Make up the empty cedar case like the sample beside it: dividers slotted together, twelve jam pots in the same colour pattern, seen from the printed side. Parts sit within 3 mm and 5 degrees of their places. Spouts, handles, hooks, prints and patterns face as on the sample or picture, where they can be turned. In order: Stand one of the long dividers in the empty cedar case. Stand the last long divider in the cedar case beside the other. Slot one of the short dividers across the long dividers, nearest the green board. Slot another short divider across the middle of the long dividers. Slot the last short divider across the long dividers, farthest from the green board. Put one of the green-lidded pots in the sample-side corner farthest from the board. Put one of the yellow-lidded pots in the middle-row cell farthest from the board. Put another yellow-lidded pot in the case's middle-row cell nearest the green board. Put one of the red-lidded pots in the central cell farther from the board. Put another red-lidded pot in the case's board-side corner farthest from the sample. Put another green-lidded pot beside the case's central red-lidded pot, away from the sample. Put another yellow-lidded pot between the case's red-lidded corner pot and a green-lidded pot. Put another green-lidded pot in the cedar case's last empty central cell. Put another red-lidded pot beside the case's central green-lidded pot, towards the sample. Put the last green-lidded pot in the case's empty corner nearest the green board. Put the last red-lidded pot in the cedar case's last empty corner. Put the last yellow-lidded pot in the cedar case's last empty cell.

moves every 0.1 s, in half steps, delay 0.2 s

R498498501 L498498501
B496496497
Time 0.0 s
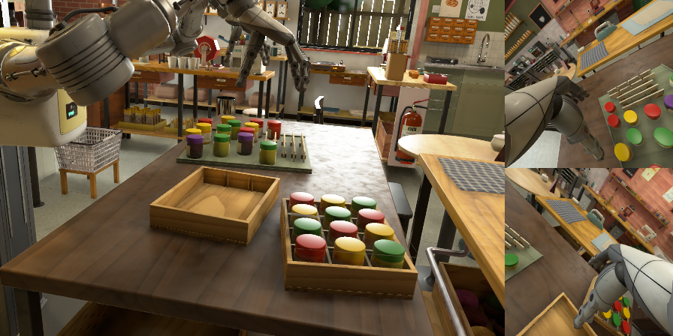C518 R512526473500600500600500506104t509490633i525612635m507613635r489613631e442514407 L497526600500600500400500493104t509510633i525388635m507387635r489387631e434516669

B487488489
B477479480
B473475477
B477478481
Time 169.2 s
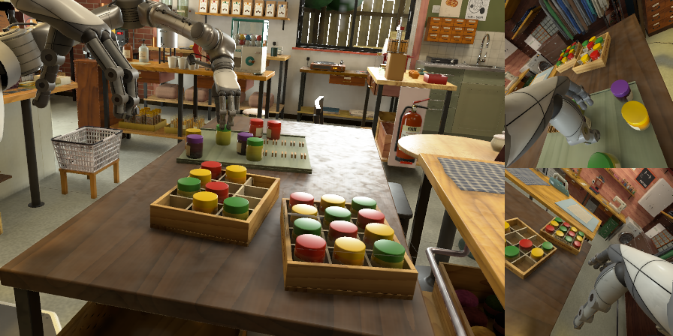C518 R448526391500600500598500480104t509490633i525612635m506613635r489613631e364514346 L484565554501600499469501595052t513483634i526415636m507415636r489457571e402493616

L501498560501528502500
L499498538502520501500
L497498520502512501500
hold
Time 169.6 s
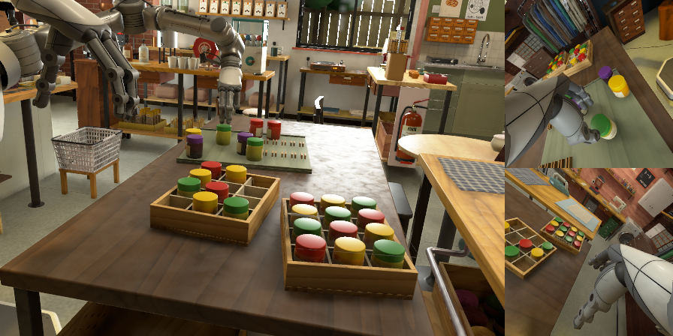C518 R448526391500600500598500480104t509490633i525612635m506613635r489613631e364514346 L484565570501600498490502600052t513483634i526415636m507415636r489457571e402497618

L498500501
hold
hold
hold
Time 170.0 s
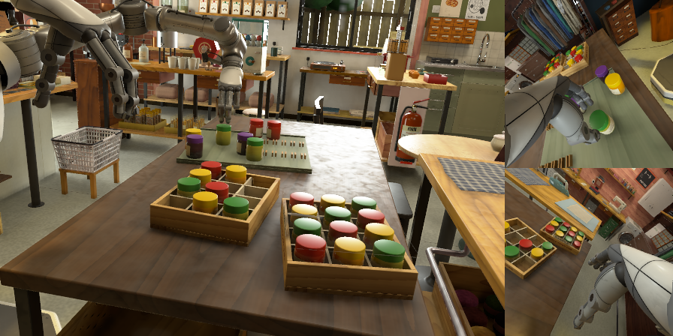C518 R448526391500600500598500480104t509490633i525612635m506613635r489613631e364514346 L484565572500600499494501600052t513483634i526415636m507415636r489457571e403498617

hold
L497498497
hold
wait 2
L498504499
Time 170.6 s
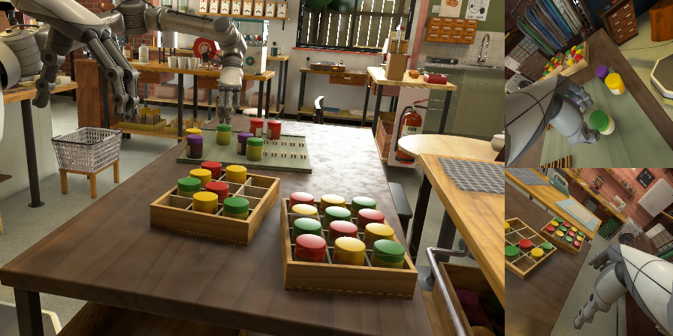C518 R448526391500600500598500480104t509490633i525612635m506613635r489613631e364514346 L484565571500600499494501600052t513483634i526415636m507415636r489457571e404498617

L498512499
L499522498
L499526498
L498524499
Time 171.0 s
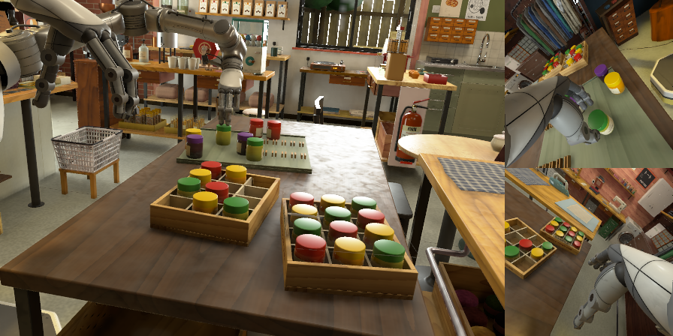C518 R448526391500600500598500480104t509490633i525612635m506613635r489613631e364514346 L484567571500600499494501600052t513483634i526415636m507415636r489457571e404499617

L498518499
L498508499
hold
hold
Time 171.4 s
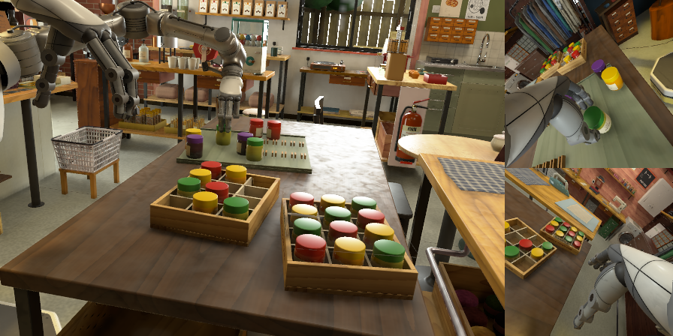C518 R448526391500600500598500480104t509490633i525612635m506613635r489613631e364514346 L485572571500600499494501600052t513483634i526415636m507415636r489457571e405501617

Lt500498500i500502500m500502500
Lt501495500i500506500m500506500
Lt501495500
Lt501495500i500506500m500506500
Lt501495500i500506500m500506500
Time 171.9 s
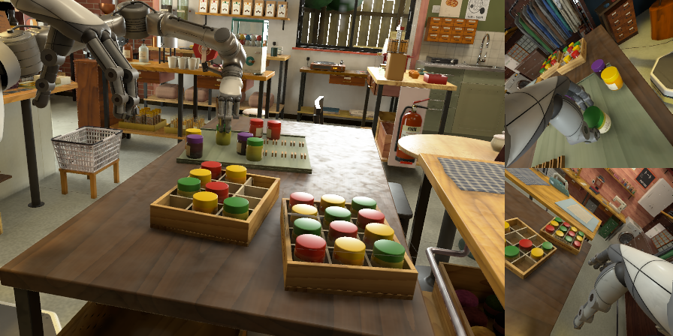C518 R448526391500600500598500480104t509490633i525612635m506613635r489613631e364514346 L485573571500600499494501600045t513481634i526419636m507419636r489457571e405501617

Lt500500499i500506500m500506500
Lt500501500i499500500m500506500
Lt501494499i499503499m500502499
Lt502485498i499505499m500502498r500500498
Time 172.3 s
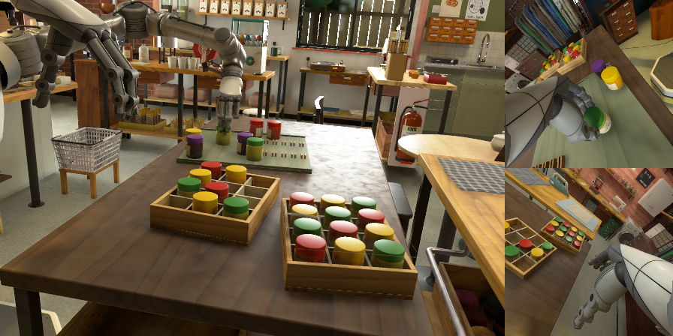C518 R448526391500600500598500480104t509490633i525612635m506613635r489613631e364514346 L485573571500600499494501600039t514480634i526424636m507425636r489457571e405501617

Lt502480496i499508498m500504497r500500497
L498496499t501485497i499507498m500505498r500500497
L498488499t501487497i499508498r500500497
L498474499t501487498r500500497
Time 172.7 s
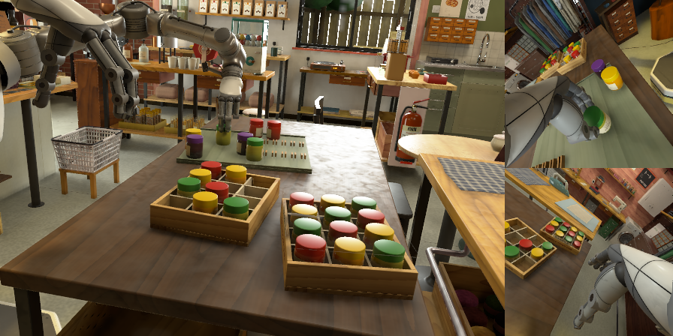C518 R448526391500600500598500480104t509490633i525612635m506613635r489613631e364514346 L485573571500600499494501600037t514477634i526423636m507425635r489457569e405501617

L498450492t501486498r500500497e502480491
L499430482500498500500t501486497i499509498r500499497
L499426461502496501500t501484497i499510498m500506498r500499497
L501436441502494499500t501482496m500507498r500499497
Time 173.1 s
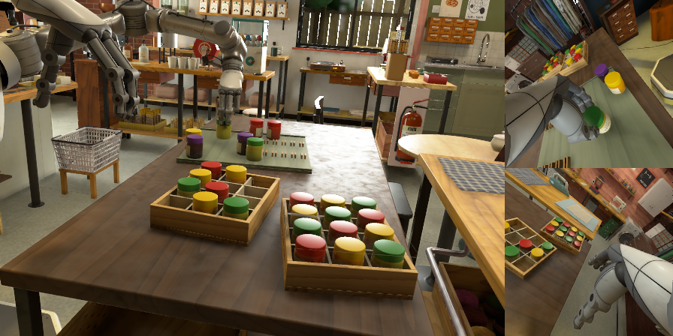C518 R448526391500600500598500480104t509490633i525612635m506613635r489613631e364514346 L485566570500600499494501600037t514477634i526423635m507425635r489456565e404499617

L505456417500490500500t501482496i499511498r500499497
L504476401500486500500t501482496e526480467
L503490393500484500500t501482496r500499499e528476460
L503496391498482499500t501482496r500499499e531478457
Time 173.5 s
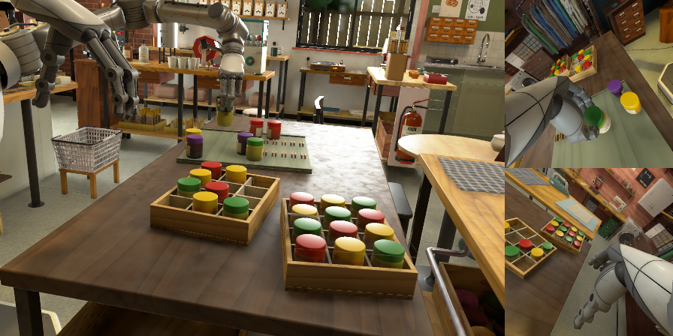C518 R448526391500600500598500480104t509490633i525612635m506613635r489613631e364514346 L486554556500600500488500599036t514477634i526424636m507425635r489455561e405494614

L504498388498480499500t501482497e532482455
L505498390499480498500t501482497e533478449
L503498391499478498500t501482496e534474440
L505498390499478498500t502482496e532470434
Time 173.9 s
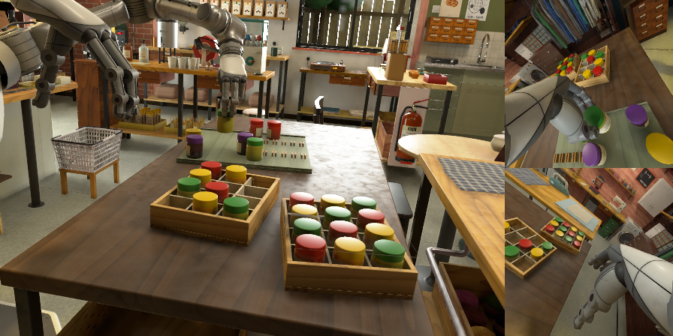C518 R448526391500600500598500480104t509490633i525612635m506613635r489613631e364514346 L488554532499600500474500597036t514477634i526424636m507425635r489454560e411489605

L504498388498478499500t502482496e532466424
L505498390498478499500t502482496e529464416
L503498391499478498500t502482496e526464407
L505498390499480498500t502482496i498511497e524462397
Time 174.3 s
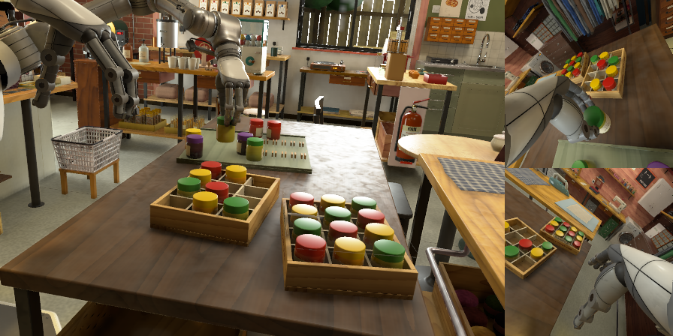C518 R448526391500600500598500480104t509490633i525612635m506613635r489613631e364514346 L489554509499600500459500591036t514477634i527424636m507425635r489454560e418482592

L505498390499480498500t502482496
L505498392499480498500t502482496
L503498393499482498500t502482496e508474381
L505500396499484496500t502482496e504482382
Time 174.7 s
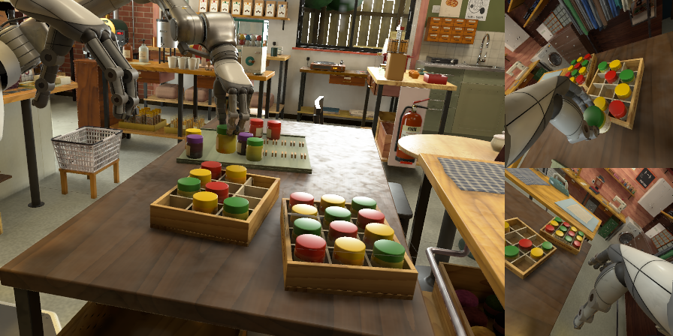C518 R448526391500600500598500480104t509490633i525612635m506613635r489613631e364514346 L491554485499600500446499584036t514477634i526424635m507425635r489454560e422473571

L504504409499488496500t502482496e504496394
L505508425499490498500t502482496e505506413
L504508451t502482496e505510438
L502508472499496498500t502482496e504508459
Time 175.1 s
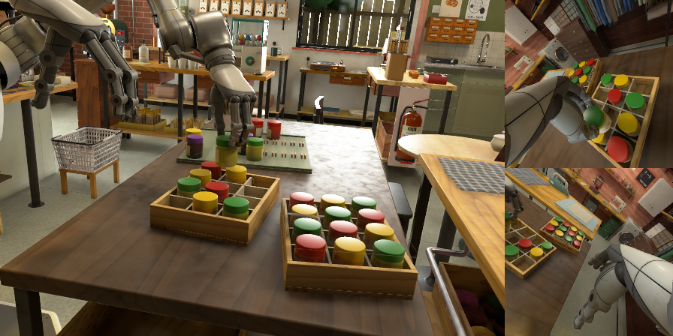C518 R448526391500600500598500480104t509490633i525612635m506613635r489613631e364514346 L493555464500600500437500578036t514477634i526424635m507425635r489454560e423469548

L499504490t502482496
Lt502482496
L496498501t502482496
Lt502482496
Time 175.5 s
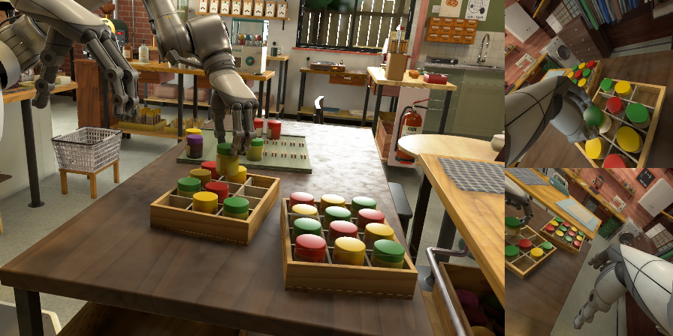C518 R448526391500600500598500480104t509490633i525612635m506613635r489613631e364513346 L493556458500600500435500576036t514477634i526424635m507425635r489454560e423469539

L499500502t502482496
L499504502t502482496
L499512502t502482496
L499524502t502482496
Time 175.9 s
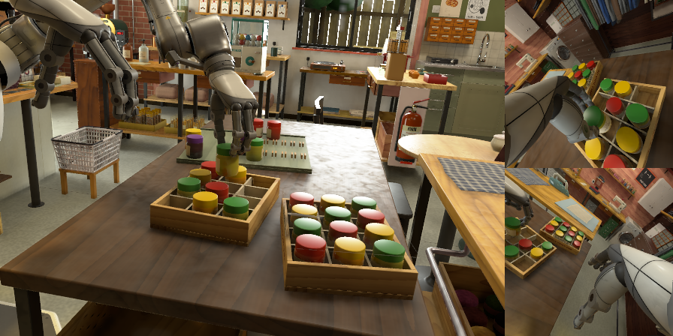C518 R448526391500600500598500480104t509490633i525612635m506613635r489613631e364514346 L493557458501600500435500576036t514477634i526424635m507425635r489454560e423469538

L499536502500498500500t502482496
L499540502t502482496
L499540502t502482496
L497538503
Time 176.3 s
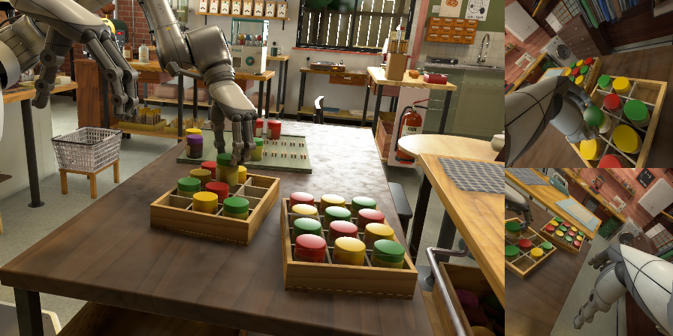C518 R448526391500600500598500480104t509490633i525612635m506613635r489613631e364514346 L494563458500600500435500576036t514477634i526424635m507425635r489454560e424471536

L496536501
L496526501
L497514503
L497504503
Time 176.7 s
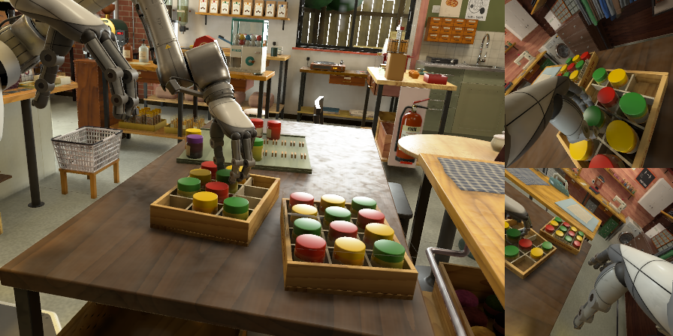C518 R448526391500600500598500480104t509490633i525612635m506613635r489613631e364514346 L494571458500600500435500576036t514477634i526424635m507425635r489454560e425473531

hold
hold
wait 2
L497500503
hold
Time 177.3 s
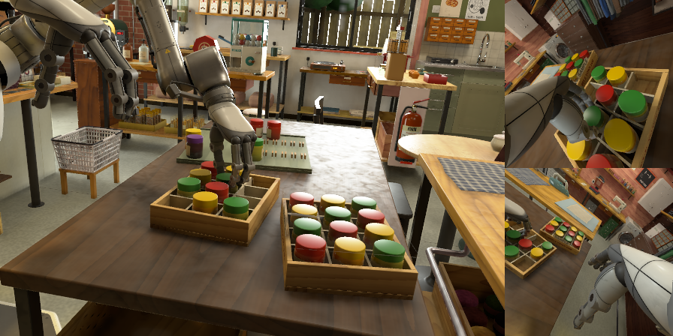C518 R448526391500600500598500480104t509490633i525612635m506613635r489613631e364514346 L494573458500600500435500576036t514477634i526424635m507425635r489454560e425473529

hold
L497500503t502486497i499508498m500505498
Lt501495499i500503499m500502499
Lt500501500i500499500m500499500
hold
Lt500501500i500499500m500499500
Li500499500m500499500
Lt500503500i500497500m500497500
Lt499506500i500494500m500493500r500501503
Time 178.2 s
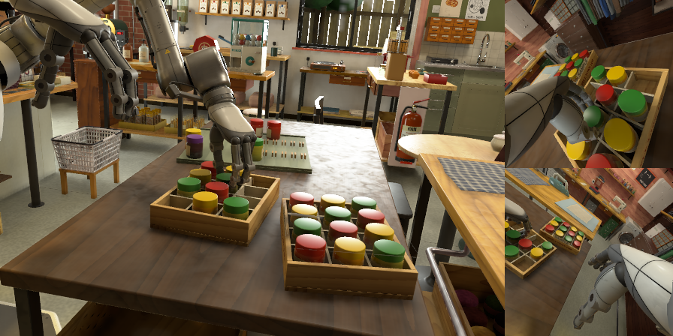C518 R448526391500600500598500480104t509490633i525612635m506613635r489613631e364514346 L494573458500600500435500576041t514479634i526421635m507423635r489454560e425473529

Lt499505500i499495500m500493500r500502506
Lt500502500r500502508
Lr500502507
Lr500501505
L497496503
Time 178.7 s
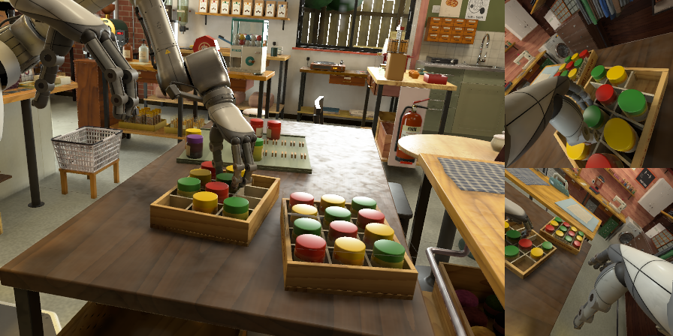C518 R448526391500600500598500480104t509490633i525612635m506613635r489613631e364514346 L494573458500600500435500576052t513484634i526416635m507416635r489456566e425473529

L497486503
L497476505e506504519
L499466511r500500501e507502529
L499462519e507502538
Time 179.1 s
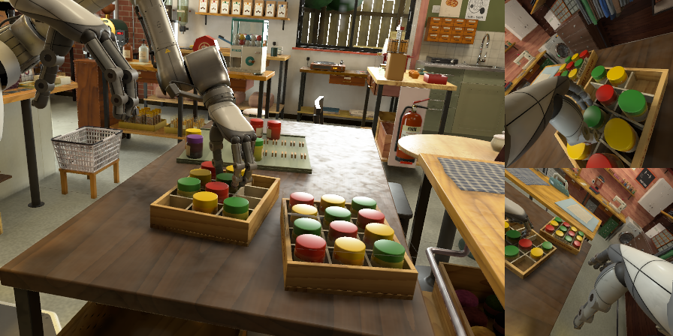C518 R448526391500600500598500480104t509490633i525612635m506613635r489613631e364514346 L494572458500600500435500576052t513484634i525416635m507416635r489457571e425473530

L506474540e508504548
L512490561498498501500e511508557
L519498586e513512573
L520500603501498502500e513518586
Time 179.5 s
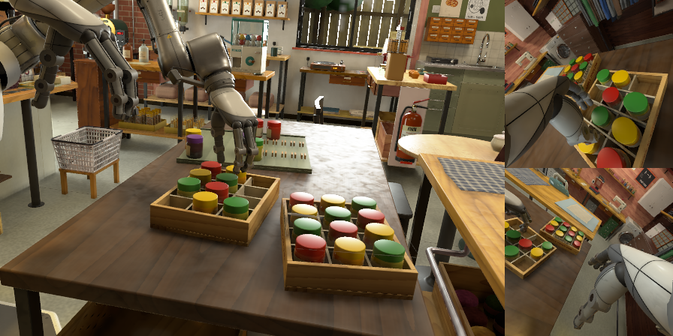C518 R448526391500600500598500480104t509490633i525612635m506613635r489613631e364514346 L494565462501600500435500576052t513484634i525416635m507416635r489457572e424471537

L522498610e509522593
L523498612500498500500e505526594
L523498612500496500500
L523500612
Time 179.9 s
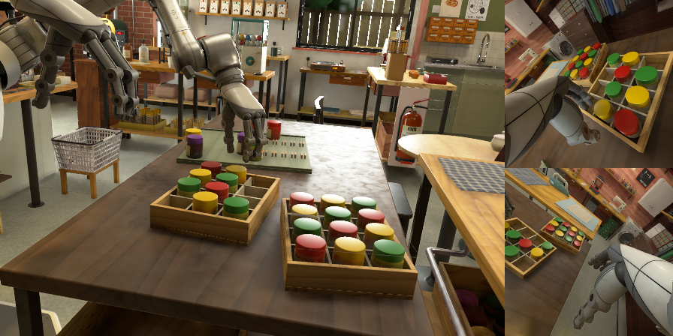C518 R448526391500600500598500480104t509490633i525612635m506613635r489613631e364514346 L499565482500600500434500575052t513484634i525416635m507416635r489457572e425472555

L525498612500496500500
L525500613500496500500e494536577
L523498612502496499500e491534567
L523498612502496499500e490536564
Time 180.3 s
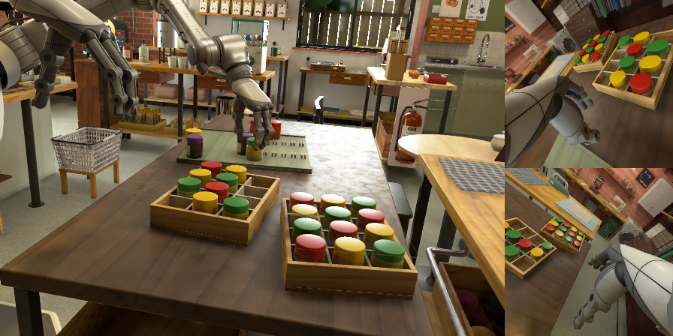C518 R448526391500600500598500480104t509490633i525612635m506613635r489613631e364514346 L504565506500600499432501573052t513484634i525416635m507416635r489457572e424478575

L525498612500496500500e490536557
L524500610501496502500
L524498610500494500500
L525498612
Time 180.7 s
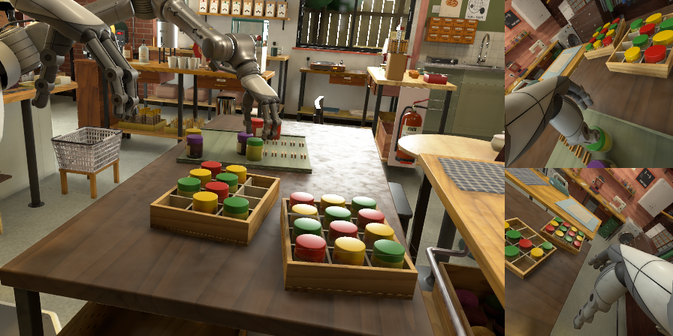C518 R448526391500600500598500480104t509490633i525612635m506613635r489613631e364514346 L509565530500600500430501571052t513484634i525416635m507416635r489457572e420485590

L523498612500496500500e495534531
L522498610502496501500e499530519
L524498608502496499500e503532516
L524498610e507534510
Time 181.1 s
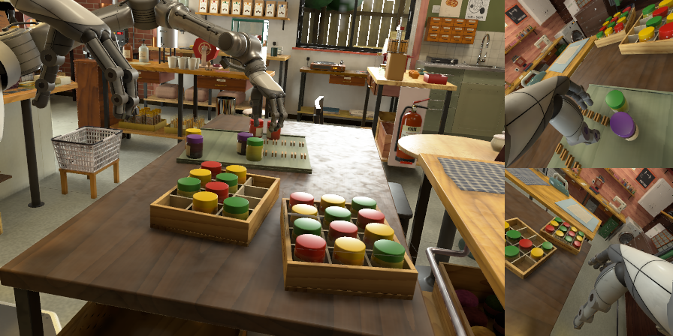C518 R448526391500600500598500480104t509490633i525612635m506613635r489613631e364514346 L515565554500600499427501569052t513484634i525416635m507416635r489457572e417492600

L524498610500498500500
L523498606
L520498594502498499500
L517498578502498499500
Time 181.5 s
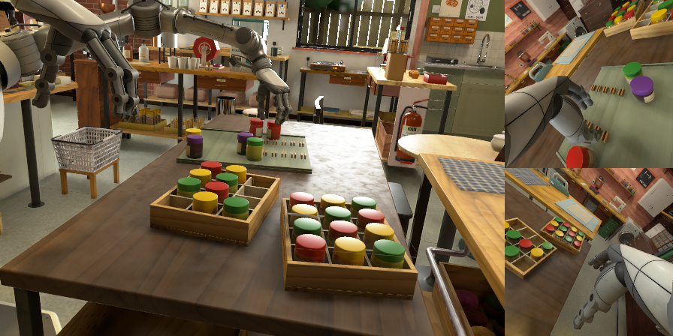C518 R448526391500600500598500480104t509490633i525612635m506613635r489613631e364514346 L520565578500600499426500567052t513484634i525416635m507416635r489457572e417499604

L512498553
L505498530
L500498515
hold
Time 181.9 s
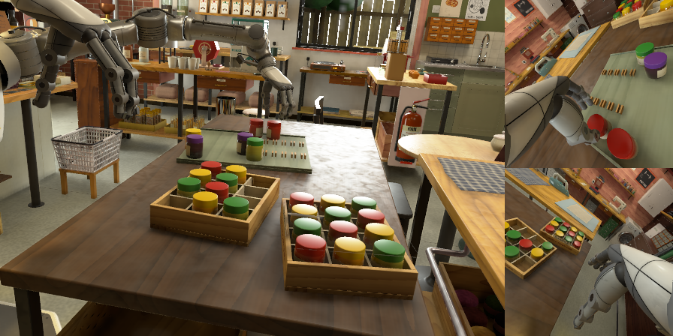C518 R448526391500600500598500480104t509490633i525612635m506613635r489613631e364514346 L524565595500600499425500567052t513484634i525416635m507416635r489457572e421506602

hold
L497496497
hold
hold
L497496497
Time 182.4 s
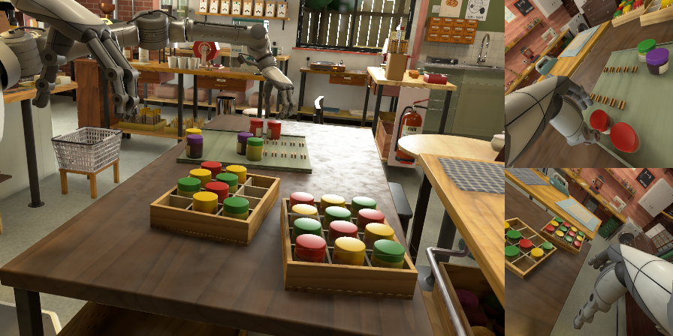C518 R448526391500600500598500480104t509490633i525612635m506613635r489613631e364514346 L524565597500600500425500567052t513484634i525416635m507416635r489457572e422507601

L496496495
L496496495
hold
hold
L496504499e507502489
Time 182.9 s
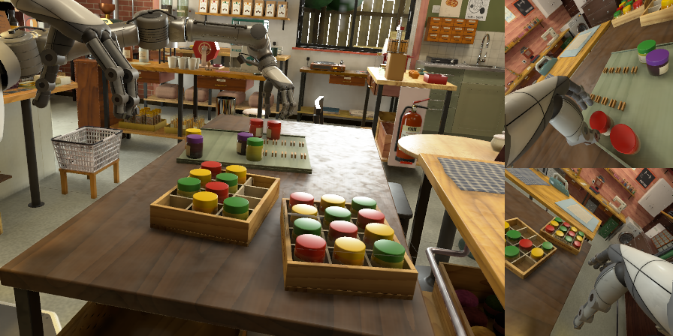C518 R448526391500600500598500480104t509490633i525612635m506613635r489613631e364514346 L524565596500600500425500567052t513484634i525416635m507416635r489457572e422507601

L496512499
L498522499
L496530499
L496526499
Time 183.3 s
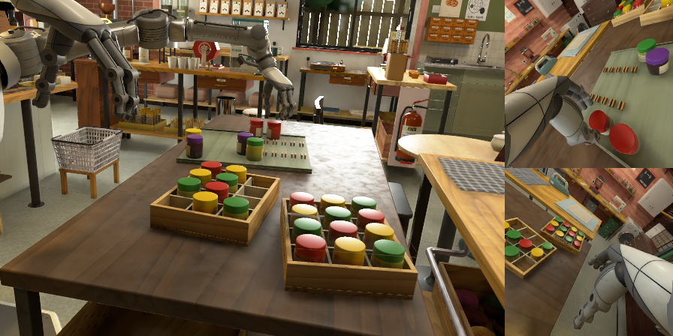C518 R448526391500600500598500480104t509490633i525612635m506613635r489613631e364514346 L524566596500600500425500567052t513484634i525416635m507416635r489457572e422507601

L496518501
L498508499
hold
hold
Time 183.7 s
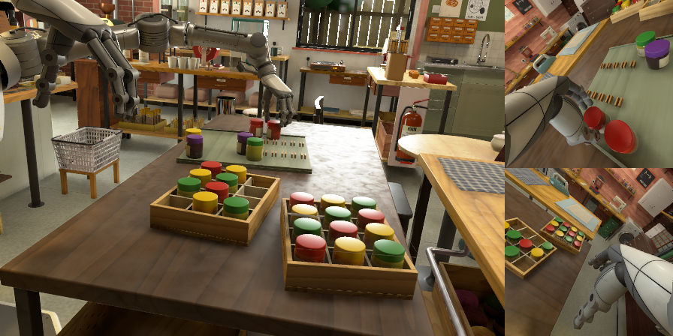C518 R448526391500600500598500480104t509490633i525612635m506613635r489613631e364514346 L524572597500600500425500567052t513484634i525416635m507416635r489457572e422509601

hold
Lt501496500i500503500m500503500
Lt501494500i500505500m500505500
Li500505500m500505500
Lt501495500i500505500m500505500
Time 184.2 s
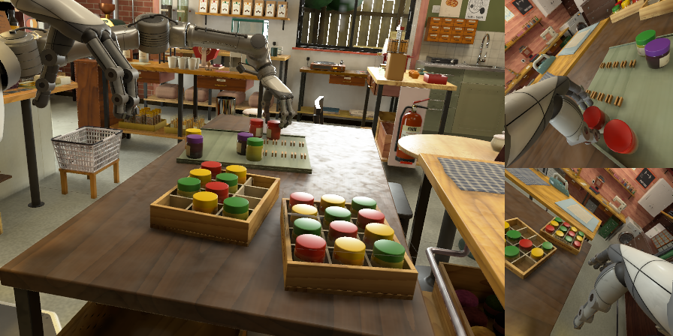C518 R448526391500600500598500480104t509490633i525612635m506613635r489613631e364514346 L524573596500600500425500567048t513482634i525417635m507417635r489457572e422510601

Lt500501500i500505500m500505500
Lt500501500i501500500m500505500
Li500499500m500505500
Lt500498500i500501500m500501500
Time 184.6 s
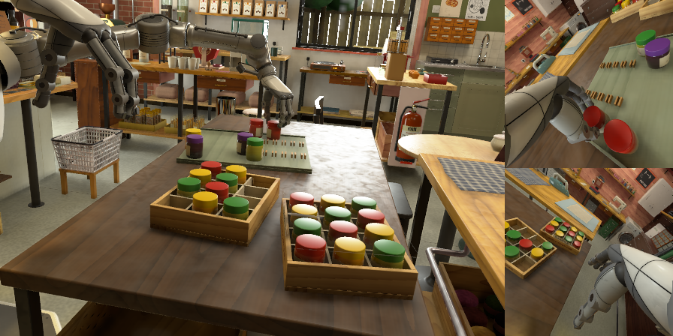C518 R448526391500600500598500480104t509490633i525612635m506613635r489613631e364514346 L524573596500600500425500567040t514480634i526422636m507423635r489457572e422510601

Lt501492499i499504499m500502499r500500499
Lt501489498i499506499r500500497
L496492499t501490498m500504498
L496480499t501489498i500505499m500505498r500500497
L496458493t501488498i500507499m500506498r500500497
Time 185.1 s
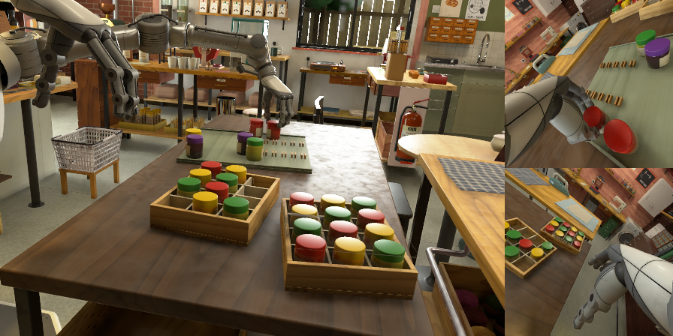C518 R448526391500600500598500480104t509490633i525612635m506613635r489613631e364514346 L524573596500600500425500567038t514478634i525423635m507425635r489457570e422510601

L495434485t500488498r500500497
L492424467t501487498i499507499r500500497e497460489
L488428445t501485497i499508498m499506498r500499497e493454492
L485446421500502500500t501483497m499507498r500499497e491458492
